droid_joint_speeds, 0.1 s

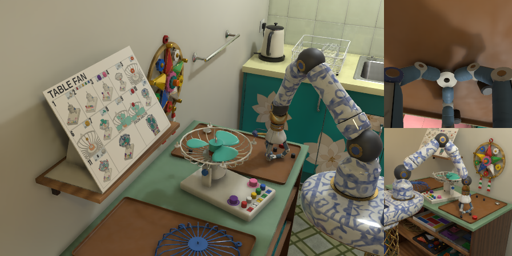R joints 26 44 -16 109 22 30 47, 407 -272 4, 0 0 -100, -23 -97 0, 24, tips 0 -21 132, 17 9 132, -17 10 132. Torso joints 542. Base. Camera 96 1341 1007, 35 -81 -47, -91 -41 2

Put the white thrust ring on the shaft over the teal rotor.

[-0.09, -0.25, -0.11, 0.06, -0.07, 0.19, 0.06, 0.93, 0.000, -0.012, 0.002, 0.000, 0.000, 0.000, 0.000, 0.000, 0.000, 0.001, 0.000, 0.000, 0.00]
